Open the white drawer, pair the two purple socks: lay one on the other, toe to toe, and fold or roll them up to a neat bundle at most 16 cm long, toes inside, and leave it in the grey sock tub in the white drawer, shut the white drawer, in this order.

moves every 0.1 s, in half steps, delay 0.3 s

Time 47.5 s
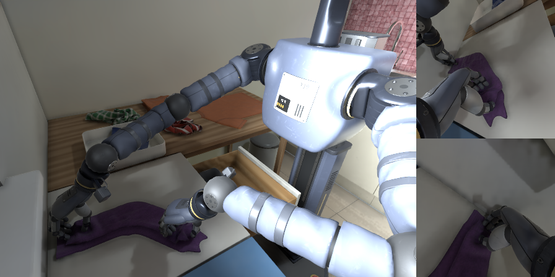C532 R416635343500600500414500448025t515531624i521573625m504568624r487567621l472569610e474580428 L487635347500600500591500458042t515481625i521425625m504424625r488424621l472423609e573574290

R497498497 L509498495501500504500
R497500497t500497500 L509500495
R497502497 L509502495503500503500
R497504500 L506504495504500504500
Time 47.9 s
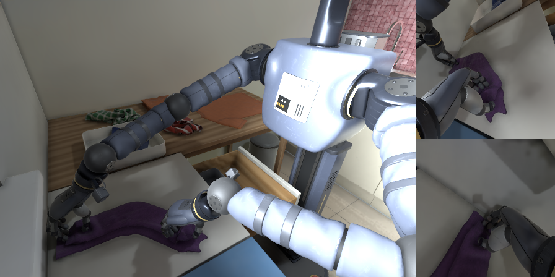C532 R415634342500600500414500448036t515522625i521573626m504572625r487572621l472575610e474580426 L489634346498600500591502458042t515481625i521425625m504424625r488424621l472423609e576574288

R499506499 L506508497
R499510499 L504510499500500503500
R499510499 L503512500
R500510500 L500510500
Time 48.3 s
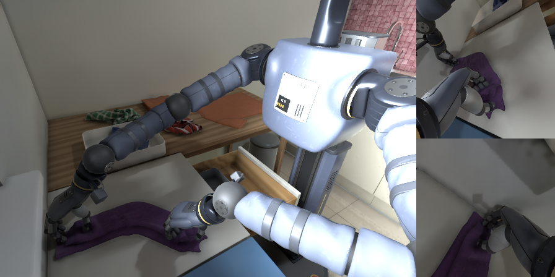C532 R415635342500600500414500448037t515521625i521573626m504573625r487573621l472576610e474580425 L490635345496600502591505458042t515481625i521425625m504424625r488424621l472423609e579574288

R500510500 L500508500
hold
R499510501
Lt501501500
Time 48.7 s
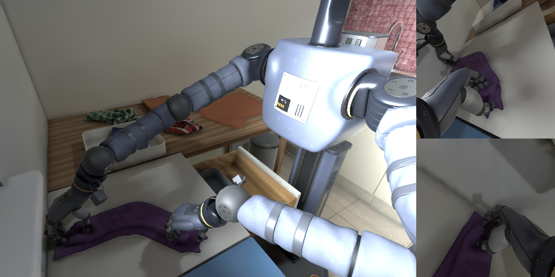C532 R414636341500600500415500448038t515520625i521573626m504573625r487573621l472576610e475580424 L491636345494600502591506458042t515481624i521425625m504424625r488424621l472423609e580575288

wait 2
Rt501504500i500496500m500496500r500497500l500498500 Lt501497500i500503500m500504500r500503500l501504500
Rt501506500i500494500m500495500r500495500l500497500 Lt500496500i500505500m500505500r500505500l501505500
Ri500494500m500495500 L499508499i500505500m500505500l500505500
Rt501506500i500494500m500495500r500496500l500496500 Lt500496500i500505500m500506500r500505500l500505500
R499510501t501506500i500494500m500495500r500496500l500496500 Lt500496500i500505500m500506500r500505500l500505500
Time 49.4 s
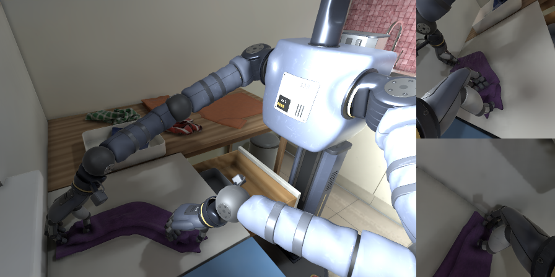C532 R415636341500600500415500448036t514521625i521572626m504571625r487572621l472575610e475580424 L491636345494600502591506458040t515481624i521426625m504426626r488425621l472424609e580576288

Rt501506500i500494500m500495500r500496500l500495500 Lt500496500i500505500m500506500r500505500l500505500
Rt501507500i500494500m500494500r500496500l500494500 Lt500496500i500506500m500506500r500505500l500505500
Rt501508500i500493500m500494500r500496500l500494499 Lt501496500i500506500m500506500r500505500l500505500
Rt501503499i500493499m500494499r500496500l501494499 Lt501495500i500506500m500506500r500505500l500505500
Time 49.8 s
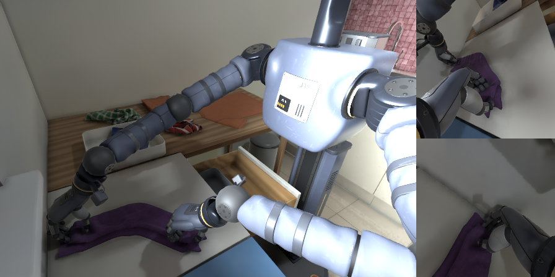C532 R415636341500600500415500448027t514524625i521565626m504566626r487567621l472571610e475580424 L491636345494600502591506458032t515478624i521431626m504431626r488431621l472430609e580576288

Ri500493500m500494500r500496500l501494500 Lt500495500i500506500m500506500r500505500l500505500
Ri500494500m500495500r500496500 Lt500495500i500507499m500506499r500505500l500505500
Ri500494500m500495500r500496500l500496500 Lt500495500i500507499m500506499r500505500l500505500
Rt500502500i500493499m500494500r500495500l500495500 Lt500495500i500507499m500506499r500505500l500505500
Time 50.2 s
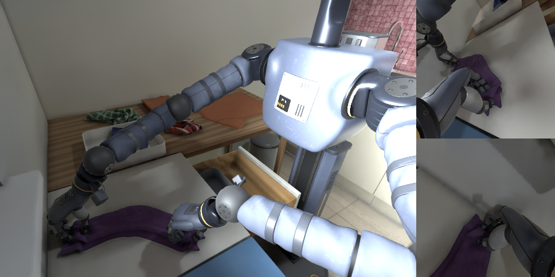C532 R415636341500600500415500448016t515527625i521557626m504559625r487562621l472564609e475580424 L491636345494600502590507458022t515474624i521436626m504437626r488437621l472436609e580576288

Ri500494498m500494500r500495500l500495500 Lt500495500i500506500m500505500r500505500l500505500
Rm500494500r500495500l500495500 Lt500494500i500506500m500505500r500505500l500505500
Rt501509499i500497499m500498499r500492500l500493500 Lt500494500i500507500m500505500r500505500l500505500
Rt502523494i499490496m501495497r500493500 Lt500493500i500508499m500506500r500505500l501505500
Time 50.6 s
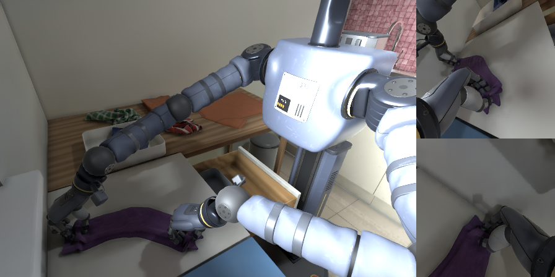C532 R415636341500600500415500448011t515526625i521551626m504553626r487557621l473558609e475580424 L491636345494600502590507458011t515469625i521442626m504443625r488443622l472442609e580576288

Rt504535487i498484493m501492495 Lt501492499i500503499m500506499r500505500l501504500
Rt504538484i498481491m501490495 Lt501491499m500501499r500504500
R500510503t504536484i497480490 L501510499t501486496i499509497m500505498
Rt504537484m501489495 L500510500t503473489i498516494m501509496
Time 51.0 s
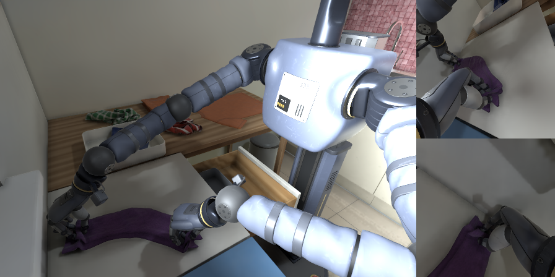C532 R415636341500600500415500448004t515530624i521548625m504549625r487548622l472550610e475580424 L491636345493600503590507458004t514466626i521447626m504447627r488449622l472449609e580576288

R501510504t504537483 L497510500t505462481i498522490m501512494
R503510506t504538483m501488494 L497510500t506460480i498523489m501512494
R504510507m503489494 L496510501m501512494
R504510504 L494510503
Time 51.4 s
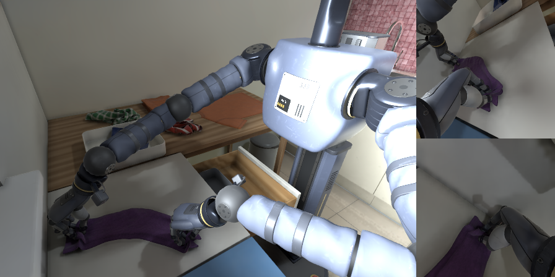C532 R415636341500600500415499448002t515531624i521548625m504549626r487547621l472549609e475580425 L490636345494600502590507458002t514465626i520448626m504447626r487452622l473451609e580576288

R504510504t504538483 L494510503
R504510504 L493510501
R505510506
L494510503
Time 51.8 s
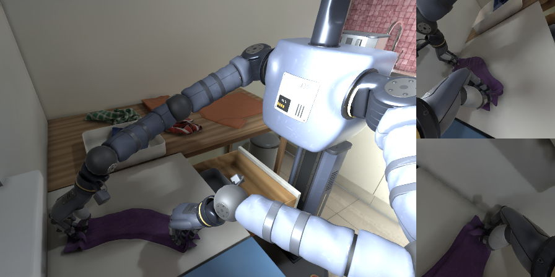C532 R416636342499600500415499448002t516531624i522549625m504548626r487547621l472549609e474581426 L490636345494600502590507458001t514464626i522449626m503449626r488453622l473451609e578576288

R503510506 L494510503
R503510506 L493510501
R505508506 L493510501
R505506506 L494508503t505459480
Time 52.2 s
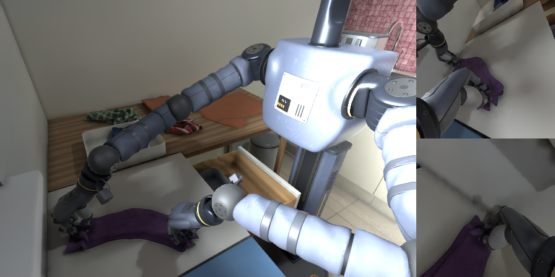C532 R417636343499600500415499448002t516532625i522549625m504548626r487547621l472549609e474581427 L489636346494600502591506458000t515464626i522449626m503449625r488453622l473451609e578576289

R505498506500500500500 L493506504
R505490506 L490500504
R505480506499500501500 L488492505
R507470505497500503500 L487480506501500501500
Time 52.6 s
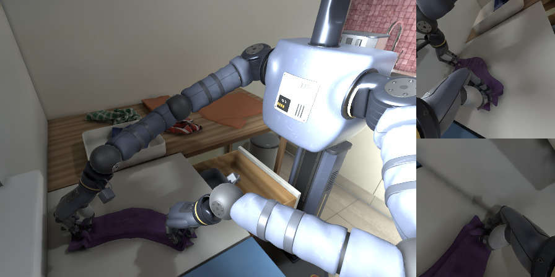C532 R418636343499600500414499448002t516532625i522549625m504548626r487547621l472549609e474582429 L488636346494600502591506458000t515464626i522449626m503449625r488453622l473451609e577576289

R507468505498500504500 L483468508501498501500m503512494
R507472505 L475462512501496501500
R504480502499500501500 L468462516501494501500
R501488501e494492508 L462464518501492501500m497513493
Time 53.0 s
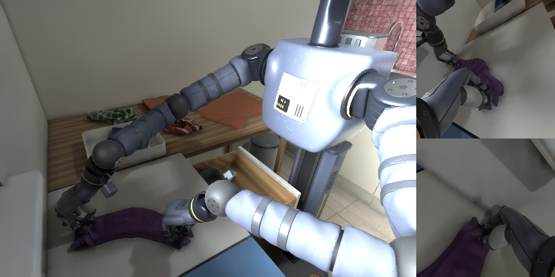C532 R419631345498600499414497448002t516532625i522549625m504548626r487547621l472549609e472582434 L485633347494600503591507458000t515464626i522449626m502448626r488453622l473451609e574575290

L455464522499488501500
L451466523499486501500
L449470522501486501500
R500500500 L448476520501486501500e454490526
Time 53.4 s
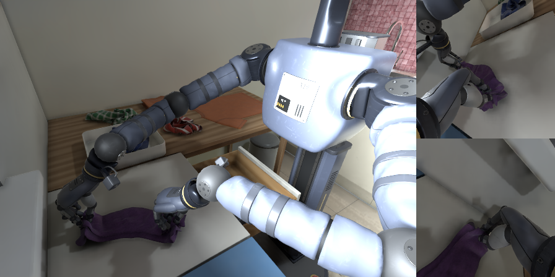C532 R420627345497600498414496448002t516532625i522549625m504549626r487547621l472549609e471581435 L479626350493600503592508462000t516463626i522449626m508448627r488453622l473451609e569574291

L450486516500484503500
L450500513500484503500
L449516506501484504500
L449528501500484506500
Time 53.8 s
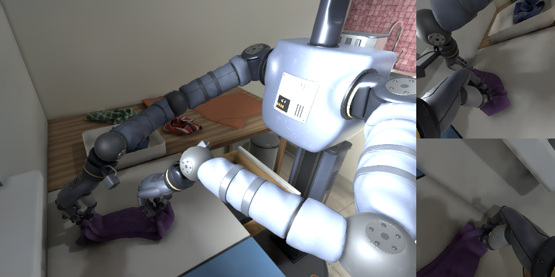C532 R420627345497600498414496448002t516532625i522549625m504549626r487547621l472549609e471580435 L468620355492600503596508472000t515463625i522449626m503448626r488453622l473451609e558572297

L452534498500484506500
L455536498500486506500
L460536498500488506500
L467534500501492504500
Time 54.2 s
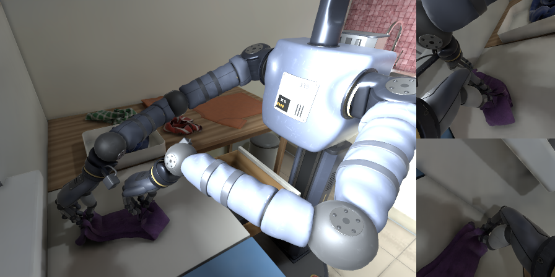C532 R420627345497600498414496448002t516532625i522549625m504549626r487547621l472549609e471580435 L457622356489599502598511483000t515463625i522449626m503448626r488453622l473451609e551575304

L476528500501496504500
L483522499
L489516499
L493510501
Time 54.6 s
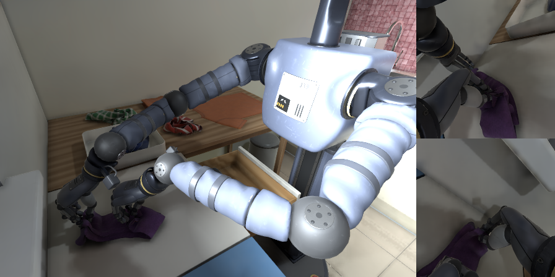C532 R420627345497600498414496448002t516532625i522549625m504549626r487547621l472549609e471580435 L448630356486599501599514492000t514463625i522448626m503448626r488453622l473451609e547580310

L499506501
hold
hold
hold
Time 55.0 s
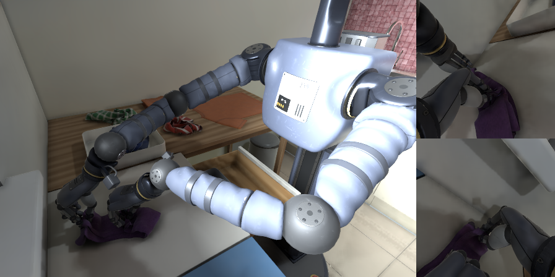C532 R420627345497600498415496448002t516532625i522549625m504549626r487547621l472549609e471580435 L445633356485599501599515492000t514463625i522448626m503448626r488453622l473451609e545581313

hold
Lt505464482i497521490m502511494r500499500l499499500
L497502500t503479491i498506498m501502497r499493500l499495500
Lt501500497i499493499m500491498r500487501l499487501
Lt501509499i500487500m499488499r500486500l500485500
L500500500t501512500i500488498m500488499r501491499
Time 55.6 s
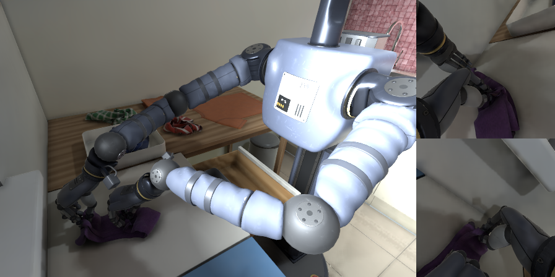C532 R420627345497600498415496448002t516532625i522549625m504549626r487547621l472549609e471580435 L445634356485599501599515493000t514463625i522448626m504448627r488453622l473451609e546581313

Lt501513501i500489499r500492499l501494499
Lt500510500i500497499m500498500r500495500l501496500
Lt500507500
L500500500l500498500
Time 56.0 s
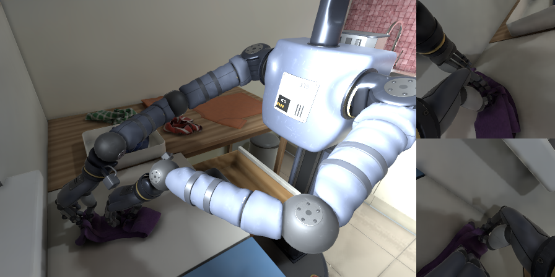C532 R420627345497600498414496448002t516532625i522549625m504549626r487547621l472549609e471580435 L445634356485599501599515492015t515467624i521437626m504437625r488439622l472436609e545581313

L497498500t500503501
L496496501t500501501
L496496501t500500501
L494494500t500499501
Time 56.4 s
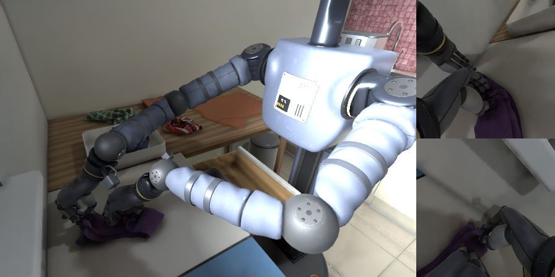C532 R420627345497600498414496448002t516532625i522549625m504549626r487547621l472549609e471580435 L445634356485599501599515493026t515475623i521434625m504434625r487434622l473433609e545581313

L494488500t500498501
L496480501t500497500e493484495
L499472501t500497500
L506466497t500497499
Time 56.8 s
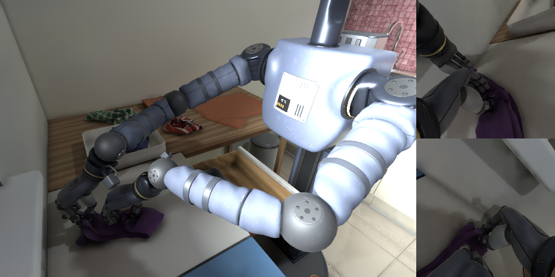C532 R420627345497600498414496448002t516532625i522549625m504549626r487547621l472549609e471580435 L444632356485599501599515493026t515476625i521434625m504435625r487434622l472432609e544580313

L519460494
L536458486500502497500
L552462480499504496500
L568466473499506496500
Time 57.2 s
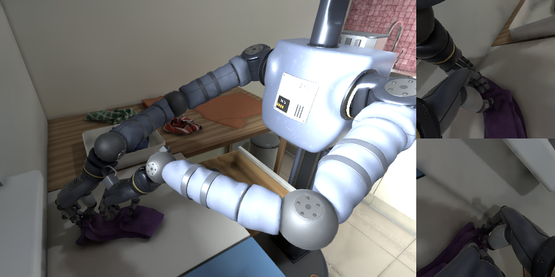C532 R420627345497600498415496448002t516532625i522549625m504549626r487547621l472549609e471581435 L444626356485599501599515493023t515472625i521434625m504435625r487434622l472432609e545577310

L585472468500506494500
L594476463500506494500e574480438
L596478463500508494500e573474444
L588480469500508494500
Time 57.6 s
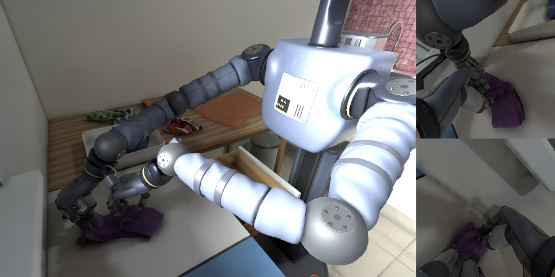C532 R420627345497600498415496448002t516532625i522549625m504549626r487547621l472549609e471581435 L456618351487599501599513489022t515472624i521434625m504435625r487434622l472432609e555574300

L573484474500506494500
L553488478499504496500
L536494486
L520496492500502497500
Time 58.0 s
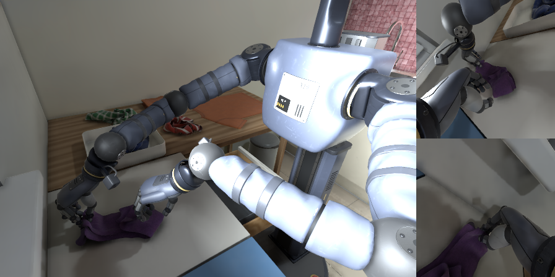C532 R420627345497600498415496448002t516532625i522549625m504549626r487547621l472549609e471581435 L474614345490600501598510485022t515472624i521434625m504435625r487434622l472432609e567570291

hold
hold
L500500500
hold
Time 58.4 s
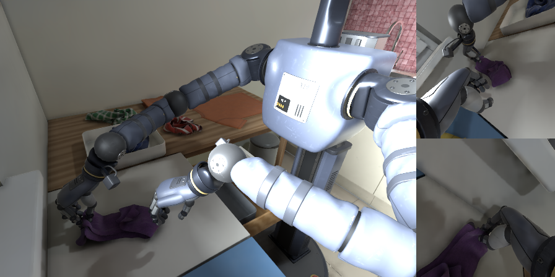C532 R420627345497600498415496448002t516532625i522549625m504549626r487547621l472549609e471581435 L483612341492600501598508483022t515472624i521434625m504435625r487434622l472432609e574568287

R503498500500500503500 L504500499
R507496505 L513498496
R514492509497502506500 L527498491500502500500
R523486514494504508500 L545496484499504499500
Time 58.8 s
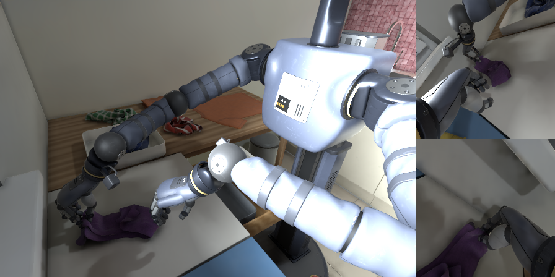C532 R420627345496600498415495448002t516532625i522549625m504549626r487547621l472549609e471581435 L483612341493600501598508483022t515472624i521434625m504435625r487434622l472432609e575568287

R533480521494506511500 L563494477500504497500
R543476526494508514500 L581490470499506496500
R548472529492510518500 L592490465499506496500
R552472531491510519500 L599488463499508496500
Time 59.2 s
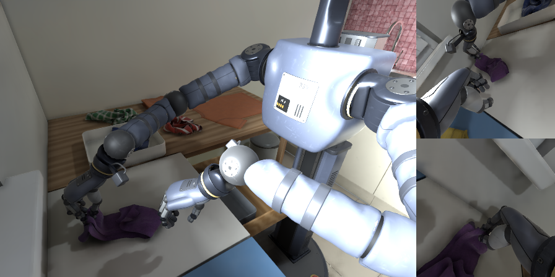C532 R424624348490599495414489451002t516532625i522549625m504549626r487547621l472549609e470583441 L492612338493600501598507481022t515472624i521434625m504435625r487434622l472432609e584566284

R552472531491508519500e501512540 L602490464500508494500
R553474528491510519500 L599490463500506494500
R551484524491510519500 L589492467500506494500
R552496518492512521500 L573494474499506496500
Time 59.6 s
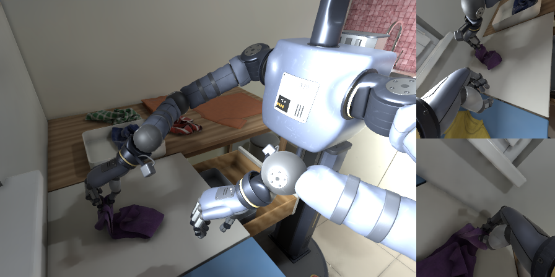C532 R433619353478597490413476457002t516532625i522550625m504549627r487547621l472549609e471586449 L510609331496600500597504476022t515472624i521434625m504435625r487434622l472432609e600563281

R552510512493512522500 L555494480499504496500
R552524507492514524500 L536496486
R550534501490514525500e528536480 L519498491500502497500
R548540497492514524500e528534474 L507500496
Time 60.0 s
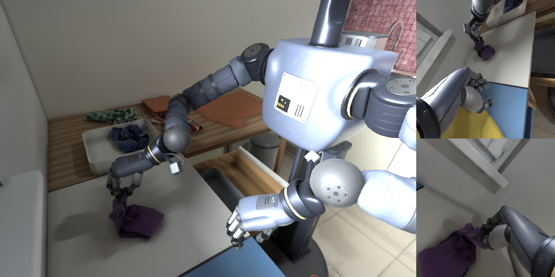C532 R444616358462591486415459467002t515533624i522550626m504550627r487547621l472549609e472590454 L528608325499600500596501472022t515472624i521434625m504435625r487434622l472432609e622556282

R543540496495512521500
R537538496495508518500
R529532496497504514500
R520526498498502507500
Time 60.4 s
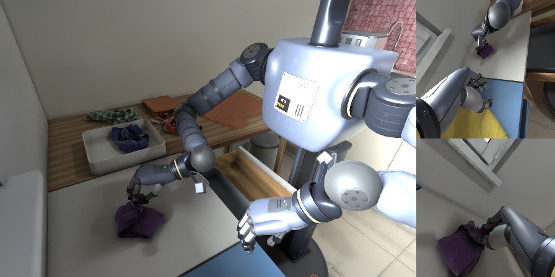C532 R454623358445582485421443478002t515533624i522550626m504550627r487547621l472549609e478598450 L532607323500600500596500471022t515472624i521434625m504435625r487434622l472432609e628554284

R513518499498502504500
R508512500
R503508500
hold
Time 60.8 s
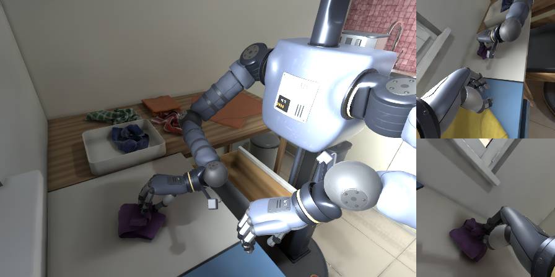C532 R459629357438577485425436482002t515533624i522550626m504550627r487547621l472549609e484604446 L532607323500600500596500471022t515472624i521434625m504435625r487434622l472432609e628554284

hold
hold
hold
hold
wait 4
